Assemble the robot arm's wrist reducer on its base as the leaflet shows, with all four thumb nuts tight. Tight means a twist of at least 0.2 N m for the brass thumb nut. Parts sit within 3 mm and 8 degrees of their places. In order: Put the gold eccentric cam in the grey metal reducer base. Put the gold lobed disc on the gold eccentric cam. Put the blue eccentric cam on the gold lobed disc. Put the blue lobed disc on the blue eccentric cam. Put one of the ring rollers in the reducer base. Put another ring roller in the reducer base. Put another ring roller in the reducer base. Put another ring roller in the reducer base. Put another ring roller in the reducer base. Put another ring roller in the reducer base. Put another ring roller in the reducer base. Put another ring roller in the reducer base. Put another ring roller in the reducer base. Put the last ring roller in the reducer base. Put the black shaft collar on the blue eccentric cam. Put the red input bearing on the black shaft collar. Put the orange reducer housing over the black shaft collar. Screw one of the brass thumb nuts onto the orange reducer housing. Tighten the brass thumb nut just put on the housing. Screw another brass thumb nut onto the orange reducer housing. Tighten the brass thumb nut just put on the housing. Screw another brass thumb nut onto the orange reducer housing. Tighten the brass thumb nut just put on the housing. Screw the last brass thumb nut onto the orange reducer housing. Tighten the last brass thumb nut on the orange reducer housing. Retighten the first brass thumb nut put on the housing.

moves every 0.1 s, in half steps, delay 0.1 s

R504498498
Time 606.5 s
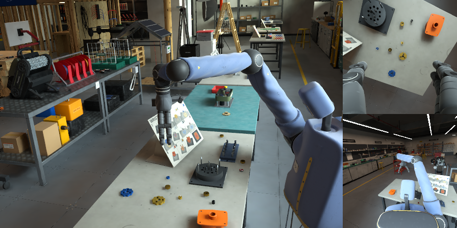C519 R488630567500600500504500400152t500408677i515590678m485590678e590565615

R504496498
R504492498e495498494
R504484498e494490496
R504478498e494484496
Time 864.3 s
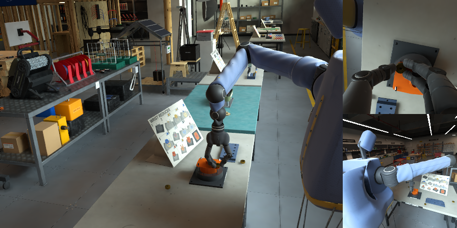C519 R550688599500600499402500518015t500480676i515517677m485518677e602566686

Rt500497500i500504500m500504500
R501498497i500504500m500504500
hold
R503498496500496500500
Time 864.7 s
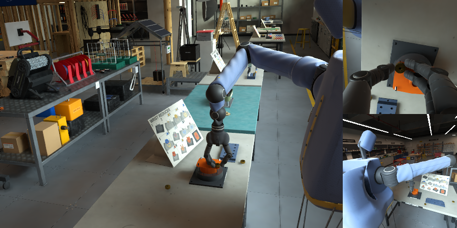C519 R550688599500600499402500519022t500476677i515521677m485522677e602566686

R501494497500474500500t500499500i500501501e509494504
R501490497500448500500i500502501m500501501
R502488499500428500500
R502488499501416502500e511492504
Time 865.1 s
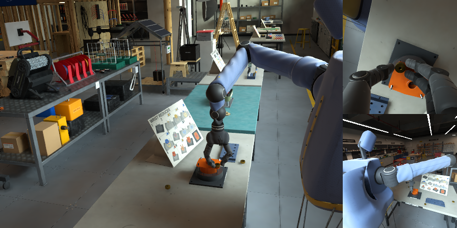C519 R550688599500600499400500500024t500476677i515522678m485523678e602565686

R500492500501410502500e508490503
R499494498500408500500e505494502
R499496498502410499500
R501498497500410500500
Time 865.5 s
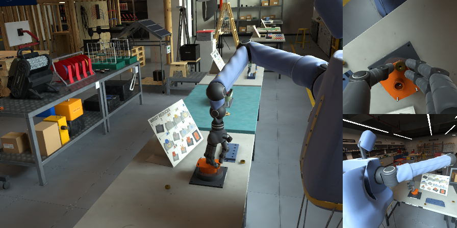C519 R550686600500600499421499439025t500475677i515523678m485523678e603563686

R501498497500410500500e505498502
R499498498501410502500
R499496498501410502500e504494500
R501498497500410500500
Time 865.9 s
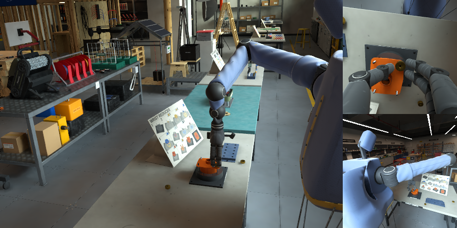C519 R549686600500600499475499403025t500475677i515523678m485523678e602562685

R499496498502410499500
R499496498501410502500e501496497
R498496496501412502500
R500496496501410502500
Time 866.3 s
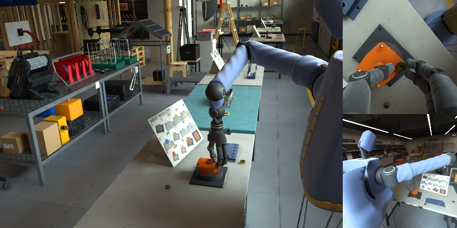C519 R549686600500600499549499413025t500475677i515523678m485523678e602561685

R500498496500410500500e503498501
R500498496500410500500
R500498496501410502500e502496499
R502498495501408502500
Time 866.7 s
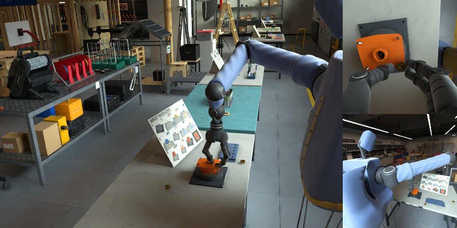C519 R549686599500600499593500462025t500475677i515523678m485523678e601559684

R502496495501410502500
R502496495500410500500e502496499
R503498496500410500500
R501498497501410502500e505494502
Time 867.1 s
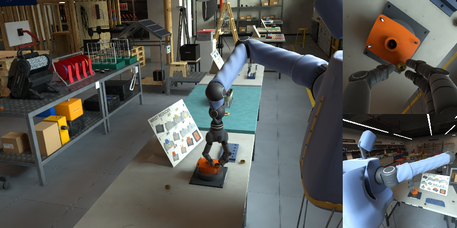C519 R549686599500600499596500529025t500475677i515523678m485523678e600558684

R503498496501412502500
R503498496500410500500
R503502496500410500500e502500499
R503504496501412502500
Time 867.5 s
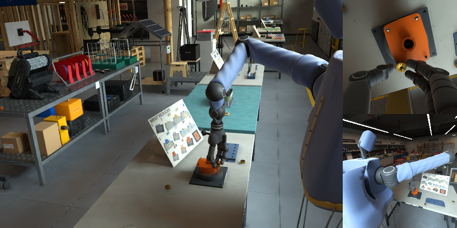C519 R549687599500600499558501582025t500475677i515523678m485523678e600557684

R503506496501420502500
R504506496500434500500t500504500i500496500m500495500
R503502496500460500500t500510500i500490500m500494500
R501498497500484500500t500505500i500495500m500494500e502496499
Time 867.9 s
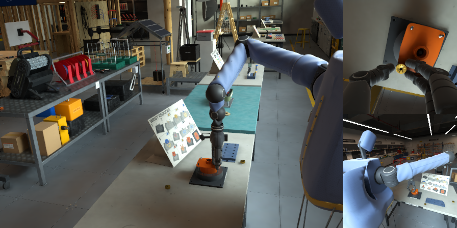C519 R549688598500600499507501600022t500477677i515521678m485522679e599557683

Rt500505500i500495500m500499499
Rt500503499i500498499m500496499
Rt500507497i500496498m500494497
Rt500507497i500495498m500492498
R501498497500504500500t500508497i500494498
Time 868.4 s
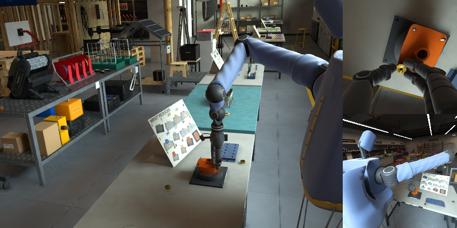C519 R549688598500600499504501600016t500481677i515518679m485520679e599556683

R501498497500526500500
R501498497500550500500
R499498498500572500500
R499498498500584500500t500508497i500494498m500492497e506508504
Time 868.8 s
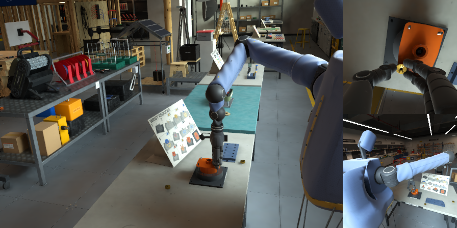C519 R549688598500600499523501597014t500481677i515517678m485519679e599557683

R499498498500588500500t500509496i500493498m500491497
R499498498500590500500t500510496
R499498498500590500500e506508504
R502498499500590500500i500492497
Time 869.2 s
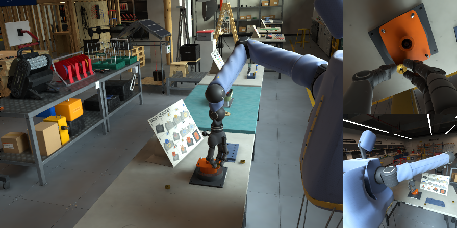C519 R549688599500600499571501570014t500482676i515517678m485519678e600559684

R501498497500590500500
R501498497500592500500e506508504
R501498497500590500500
R501498497500590500500
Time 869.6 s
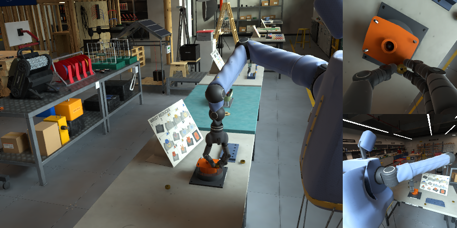C519 R549689599500600499599500511013t500482676i515517678m485519678e600560684

R501496497499590498500e510508506
R501496497500592500500
R503498496500590500500
R502498495500590500500e507508505
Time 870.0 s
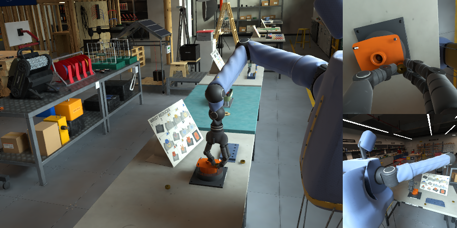C519 R549689600500600499580500440013t500482676i515517678m485519678e601561685

R500496496500590500500
R500496496500590500500e510506506
R500498496500590500500
R500496496500590500500e511508508
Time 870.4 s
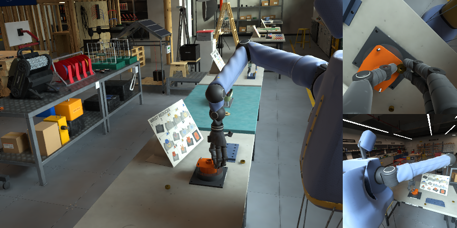C519 R549689600500600499532499405013t500482676i515517678m485518678e601562685

R500496496500590500500
R500498496500590500500e506506504
R500496496500590500500
R499496494498590501500
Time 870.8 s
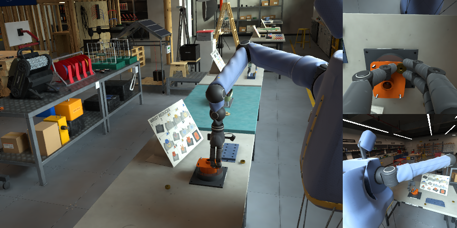C519 R550689600500600499459500409013t500481676i515516678m485518678e602564685

R499496494498590501500e512508505
R500496496500592500500
R498496496500590500500
R497496495500588500500e506506504
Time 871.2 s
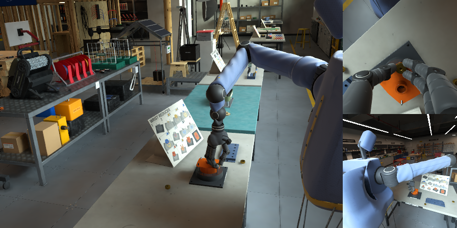C519 R550689599500600499411500454013t500481677i515516678m485518678e602565686

R498496496500580500500
R498496496501566502500t500508497i500496498m500495498
R498496496501540502500t500503499i500499499m500498499
R499496498500516500500t500499500i500501500m500501500
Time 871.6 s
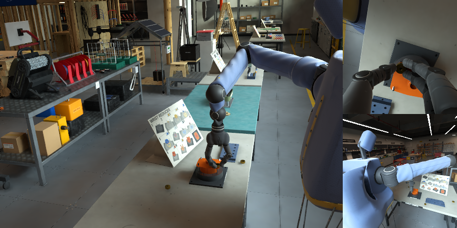C519 R550689599500600499401500511013t500481677i515516678m485517678e602566686

R499496498500504500500t500498500i500502500m500502500
Rt500497500i500503500m500503500
Rt500496500i500505500m500505500
Rt500496499i500506500
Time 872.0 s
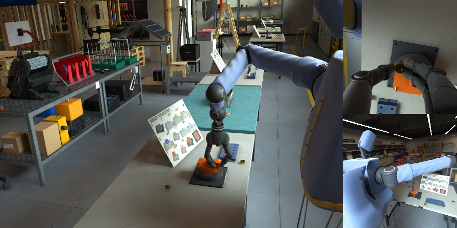C519 R550688599500600499402500519018t500478677i515517678m485519678e602566686

Rt500498500
R503496496500494500500
R501494497500472500500e505494502
R502492499501446502500
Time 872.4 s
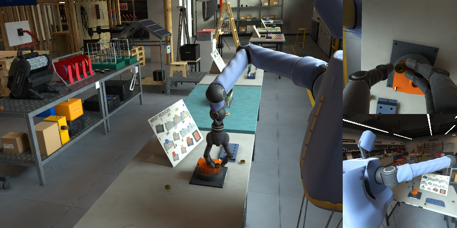C519 R550688599500600499402500518026t500474677i515523678m485523678e602566686

R502490499501426502500
R502490499500416500500e511492504
R502492499500410500500e507490501
R502494499502410499500e503494501
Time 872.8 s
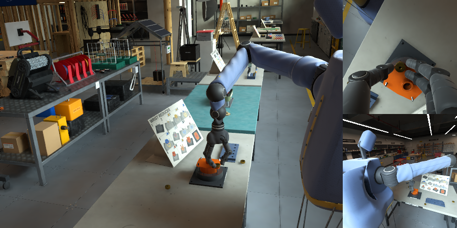C519 R550687599500600499406499467027t500474677i515524678m485523678e603564686

R499494498501410502500
R499496498501410502500e508498503
R499498498500410500500
R499498498502410499500
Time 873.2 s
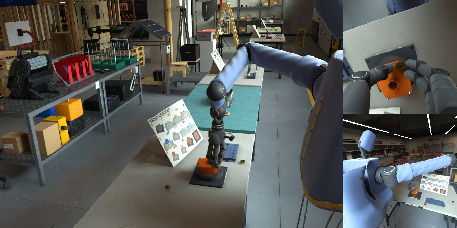C519 R550686600499600499439499420027t500474677i515524678m485523678e603563686

R501498497502410499500e501496502
R500498496501410502500
R498496496501410502500e506494504
R501498497500412500500
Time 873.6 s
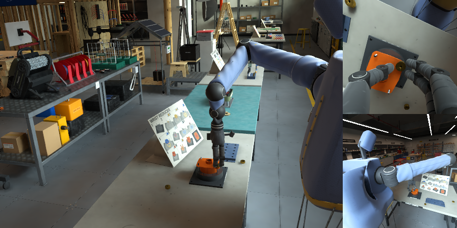C519 R549686600500600499511499401027t500474677i515524678m485523678e602562685

R499496498500410500500e505496502
R498496496501410502500
R500496496501410502500e502496499
R502498495501410502500
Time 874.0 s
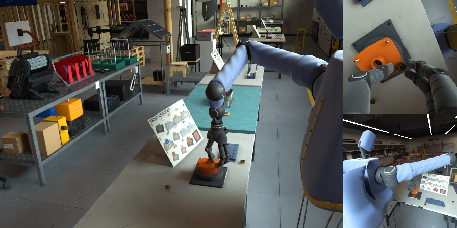C519 R549686600500600499570499429027t500474677i515524678m485523678e602561685

R500498496501410502500e502496499
R500498496502410499500
R500496496502410499500
R502498495500410500500e506498504
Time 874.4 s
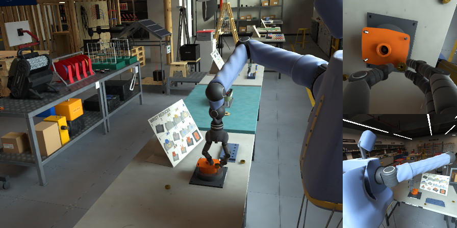C519 R549686599500600499599500489027t500474677i515524678m485523678e600559684

R503498496501412502500
R503496496501410502500e505496502
R503498496500410500500
R503500496500410500500e505498502
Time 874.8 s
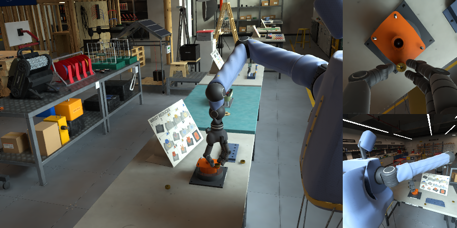C519 R549686599500600499585501553027t500474677i515524678m485523678e600558684

R503502496500410500500
R503504496501412502500
R503506496501422502500e504502503
R503504496500438500500t500506500i500496501m500494500
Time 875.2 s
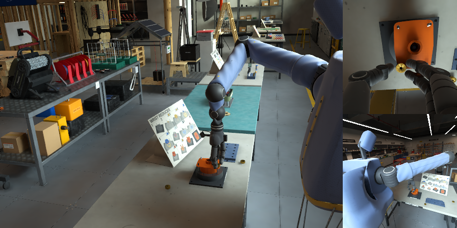C519 R549687599500600499541501591027t500474677i515524678m485523678e600558683

R503500496500464500500t500511500i500489501
R503500496500486500500t500506500m500494500
Ri500494499m500500499
R501498497500500500500t500504498i500498498m500496498
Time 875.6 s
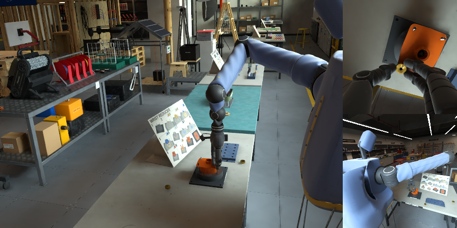C519 R549688599500600499504501600016t500480678i515518679m485520679e599557683

Rt500508497i500496497m500493498
Rt500512495i500493496m500490497
R501496497500506500500i500492497
R501496497500528500500
R499496498500554500500e506504504
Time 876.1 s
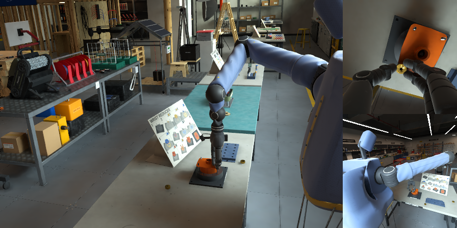C519 R549689598500600499505501600014t500481677i515517678m485519678e599558683

R499494498500574500500
R499494498500586500500
R499496498500590500500e510508506
R499496498500590500500
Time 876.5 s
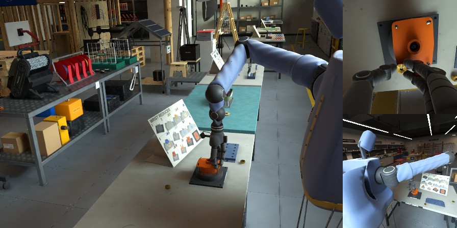C519 R549689599500600499546501589014t500482676i515517678m485519678e599559684

R501494497500590500500e505506502
R501496497500592500500
R502496499500590500500
R502494499500590500500e509506504
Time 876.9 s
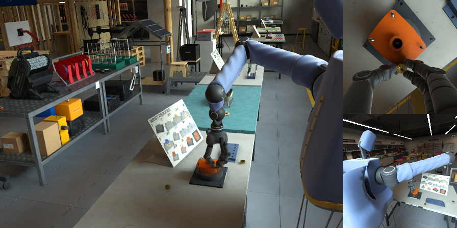C519 R549688599500600499591501541014t500482676i515518678m485519678e600560684

R501496497500590500500
R501496497500590500500
R501494497499590498500e510506506
R503496496499590498500
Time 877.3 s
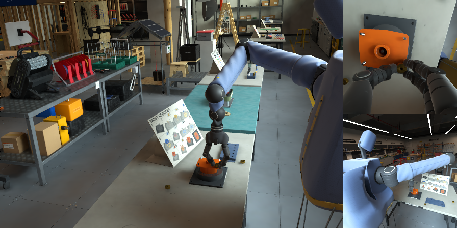C519 R549689600500600499597500475013t500482676i515517678m485519678e601561685

R503496496500590500500e509506504
R502494495500590500500
R502494495500590500500
R502496495500590500500e506506504
